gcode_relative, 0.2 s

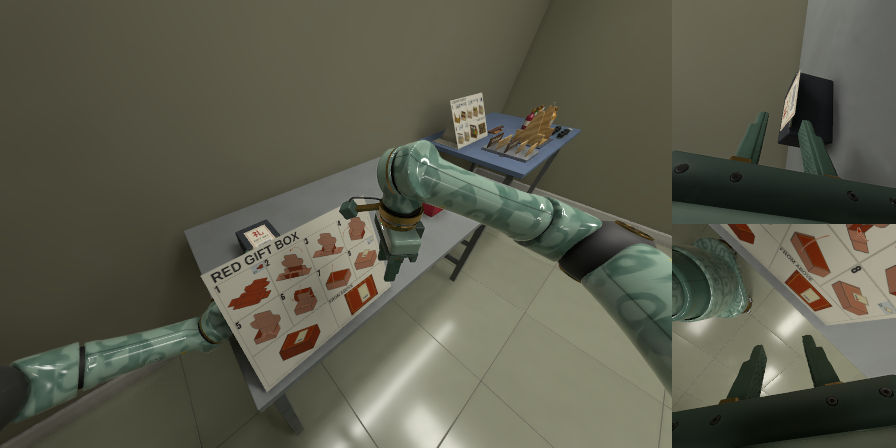R 434 -138 242, 1 1 -100, 100 -1 1, 43. L 611 204 91, 98 -21 -3, -3 -1 -100, 36. Base. Camera 151 -8 602, 76 -7 -65, -9 -100 0

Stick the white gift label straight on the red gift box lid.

T2 G91 G1 X15.2 Y-5.9 Z-7.0
